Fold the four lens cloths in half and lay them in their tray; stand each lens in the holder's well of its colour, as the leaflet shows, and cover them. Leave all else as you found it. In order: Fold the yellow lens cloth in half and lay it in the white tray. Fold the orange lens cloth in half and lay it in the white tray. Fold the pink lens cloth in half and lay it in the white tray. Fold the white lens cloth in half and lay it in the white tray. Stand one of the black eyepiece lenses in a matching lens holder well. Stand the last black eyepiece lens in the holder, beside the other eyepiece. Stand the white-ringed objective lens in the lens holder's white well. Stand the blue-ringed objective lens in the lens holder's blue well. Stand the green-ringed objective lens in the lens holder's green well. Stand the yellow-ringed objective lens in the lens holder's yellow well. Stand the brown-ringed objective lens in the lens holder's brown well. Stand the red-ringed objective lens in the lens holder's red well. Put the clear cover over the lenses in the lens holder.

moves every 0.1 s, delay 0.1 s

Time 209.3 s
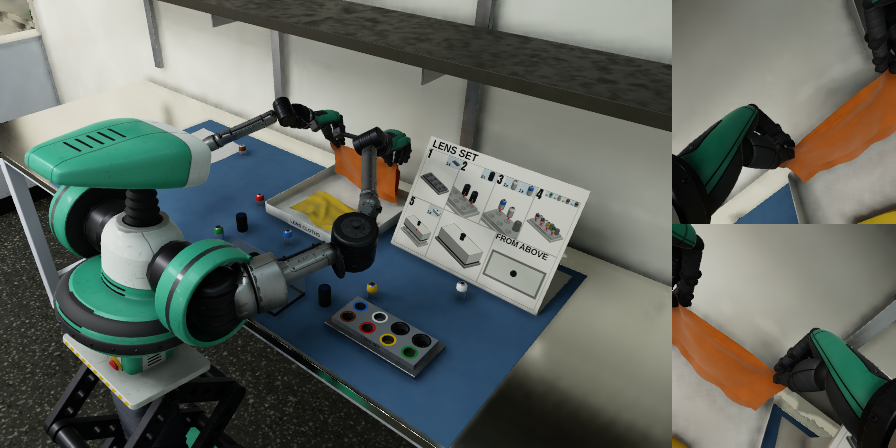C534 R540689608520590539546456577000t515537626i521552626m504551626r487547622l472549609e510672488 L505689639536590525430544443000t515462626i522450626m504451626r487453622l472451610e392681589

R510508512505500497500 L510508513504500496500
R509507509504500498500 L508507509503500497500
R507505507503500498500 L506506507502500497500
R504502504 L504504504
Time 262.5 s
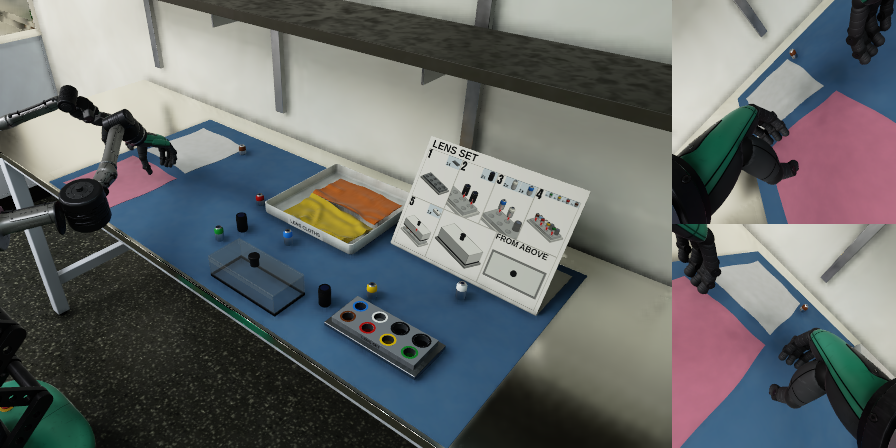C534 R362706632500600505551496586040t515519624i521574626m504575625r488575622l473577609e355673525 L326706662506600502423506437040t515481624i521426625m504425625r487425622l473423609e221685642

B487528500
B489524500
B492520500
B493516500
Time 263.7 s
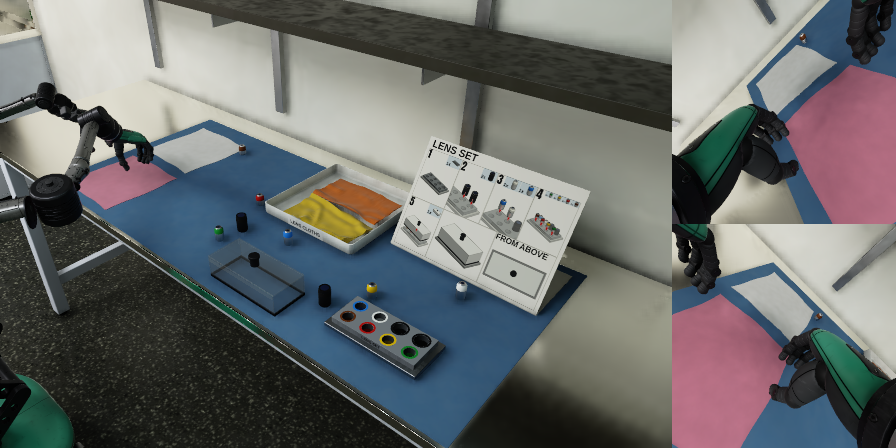C534 R347707636500600505551496586040t515519624i521574626m504575625r488575622l473577609e341674528 L311707667506600502423506437040t515481624i521426625m504425625r487425622l473423609e207686646

R503521497499500500500 L503520498
R503523497 L504522498501500499500
R503524497 L503521498501500499500
R502521498 L502520499
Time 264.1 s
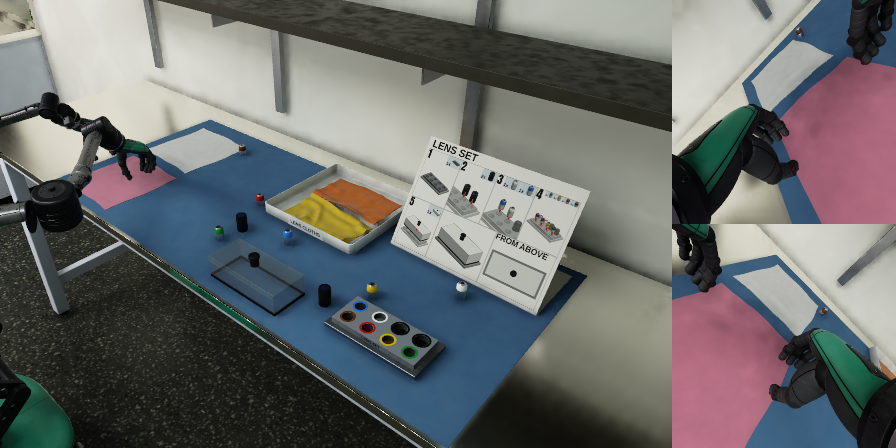C534 R348717635500600504551497586040t515519624i521574626m504575625r488575622l473577609e342677527 L313717666507600503422507437040t515481624i521426625m504425625r487425622l473423609e206690645

R501519498500500501500 L502517499
R501515499 L501514499
R501512499 L500511499
R500508500 L500507500
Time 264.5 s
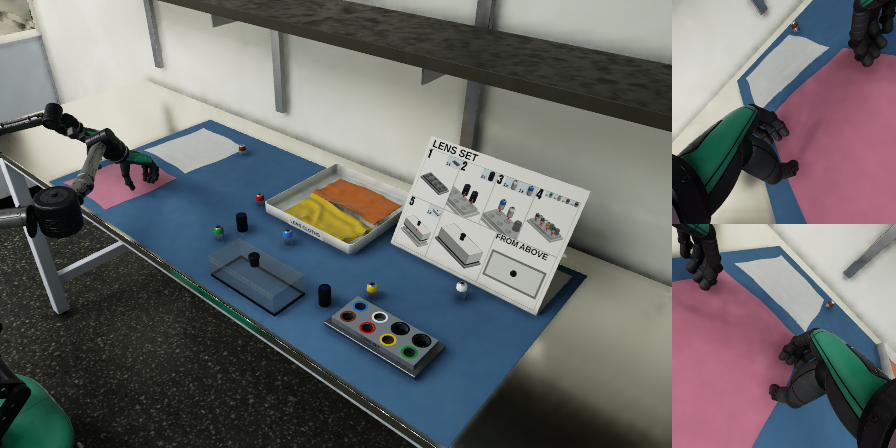C534 R349723635499600504551497586040t515519624i521574626m504575625r488575622l473577609e342680526 L313722666507600503422507437040t515481624i521426625m504425625r487425622l473423609e206693645

R500505500 L500506500
R500503500 L500504500
Rt500502500i500498500m500498500r500498500l500498500 Lt500498500i500502500m500502500r500502500l500502500
R500501500t500505500i500497500m500499500r500494500l500494500 L500502501t500496500i500501500m500501500r500506500l500505500
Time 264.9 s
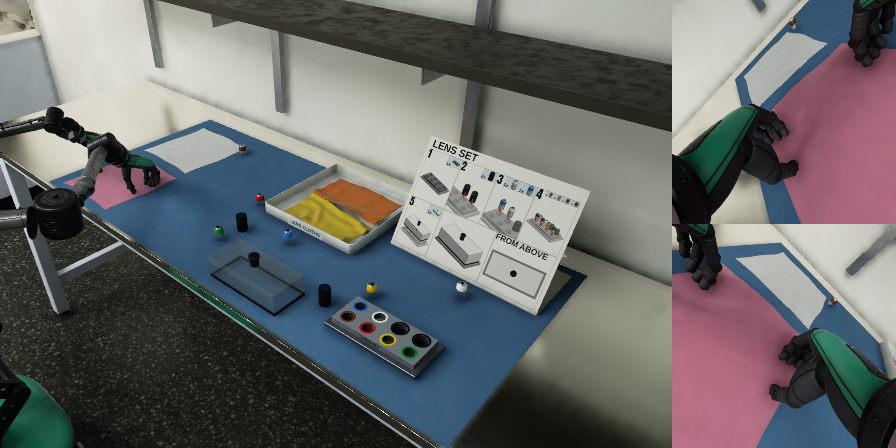C534 R349725635499600504551497586040t515519624i521574626m504575625r488575622l473577609e342681526 L313724666507600503422507437040t515481624i521426625m504426625r487425622l473423609e206693645

R501501501t500502500m500498500r500498500l500499500 L501502501t500498500m500501500r500502500l500502500
R502501502t500502500i500498500r500495500l500495500 L502502502r500504500l500504500
R502501503t500507499i500496499m500497499r500496500l500496500 L502502503t501493499i500502500m500501500
R502501503t500504500i500497500m500496500r500499500l500498500 L502502503t500495500i500504500m500504500r500502500l500502500
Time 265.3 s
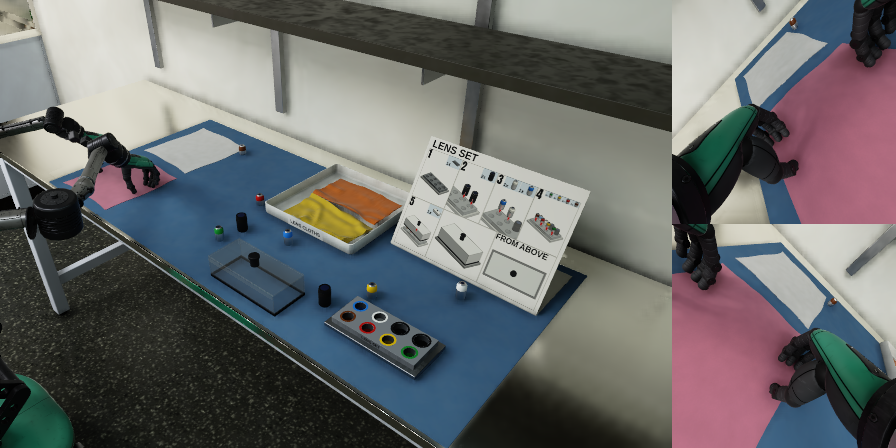C534 R349725635499600504551497586036t515520625i521571626m504572625r488570622l472572609e342681527 L313724666507600503423507437039t515481624i521427625m504427625r487430622l472428609e207693645

R502501503t500505499i500498500m500499500r500497500l500497500 L502502503501500499500t500499500m500504500r500502500l500502500
R503501503t500502500m500499500r500499500l500500499 L503502503i500504500m500504500
Rt500505500i500496500m500495500r500497500l500498500 Lt500495499i500500501m500499500r500503500l500503500
R502501502m500495500r500499500 L502503503t500489499i500501500m500499500
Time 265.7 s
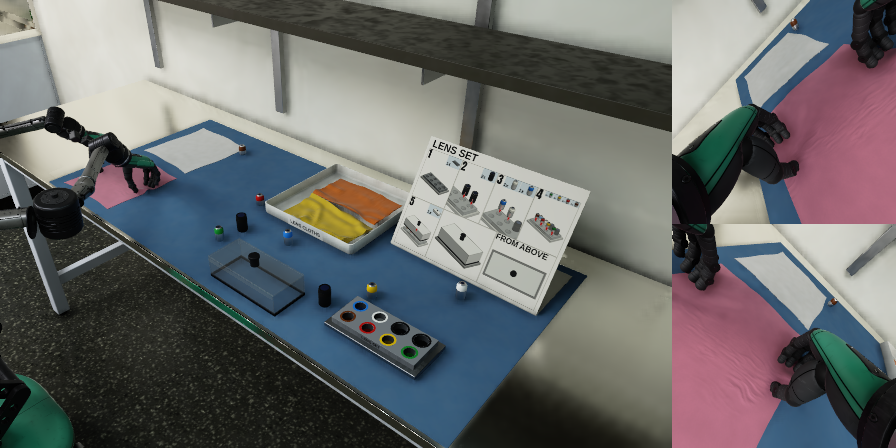C534 R349726636499600504551497586031t515523624i521568625m504570625r488567622l472569609e342681527 L314724667507600504423508437036t515483625i521432625m504431625r487432622l472430609e207693644

R502501502t500503500i500499500m500501500r500497500l500497500 L502503503500500500500t500497500i500503500m500504500
Rt500509498i500497499m500500499r500495500l500495500 Lt500495499i500503499m500502500r500503500l500503500
R502501502t500512498i500495499m500498500l500495500 Lt500498500i500502500r500501500l500501500
Rm500497500 Lt500496500r500502500l500502500
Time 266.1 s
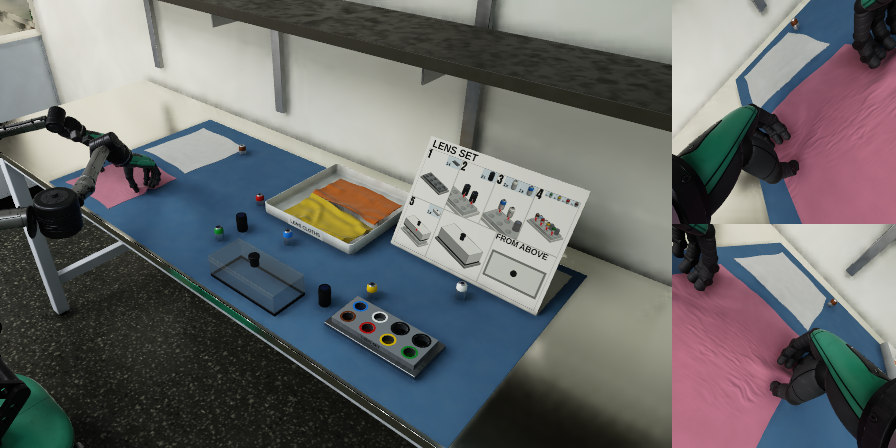C534 R350726636499600504551497586023t515528624i521564625m504567625r488562622l472565609e342681528 L314724668507600503423507437033t515481624i521434625m504433625r487435622l472433609e208693644

Lt500491499i500502500m500501500r500502500l500502500
Ri500498500m500498500r500498500l500498500 Lt500495500i500501500r500499500l500499500
Rt500499500r500497500l500498500 Lt500494499i500501500m500501500r500502500l500502500
Ri500499500l500498500 Lt500489498i500503499m500501499
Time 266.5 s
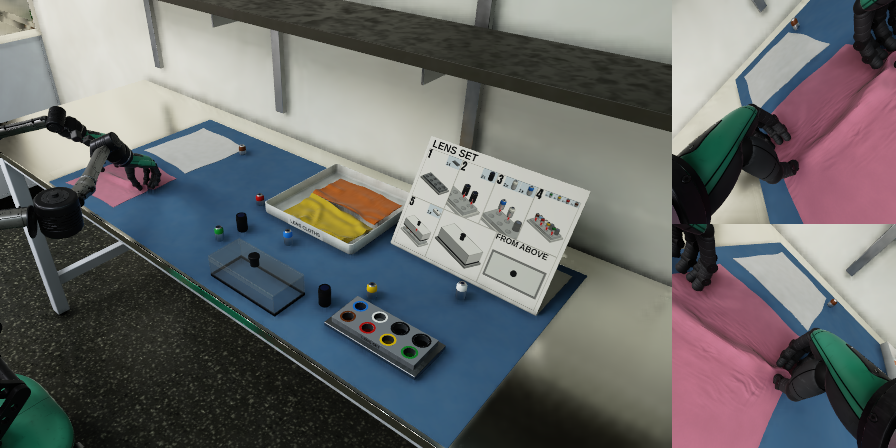C534 R350726636499600504551497586012t515535623i521561625m504564625r488560622l472562609e342681528 L314724668507600503423507437031t515480625i521435625m504433625r487436622l472434609e208693644

Rm500499500r500498500l500498500 L501503501t500497499i500499500m500502500r500498500l500498500
Rt500499500 Lt500494499i500501500m499500500r500502500l501501500
Rt500498501 Lt501491499i500502500m500501500r500502500
Ri500501500 Lt501490499
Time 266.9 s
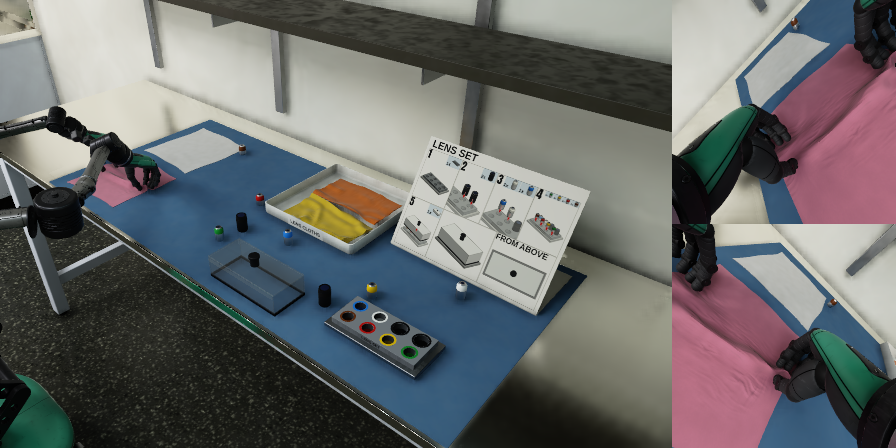C534 R350726636499600504551497586013t515534623i521560625m504563625r488557622l472559609e342681528 L315724668507600503423507437028t515478624i521436625m504434625r487437622l472435609e208693644

Lt500499500i500498500m500499500r500499500l500499500
Lt500499500i500499500m500500501r500499500l500499500
Lt500494499i500502500m500501500r500502500l500502500
Rt500499500r500501500l500501500 L501502501499500501500t501492499i500505500m500502500
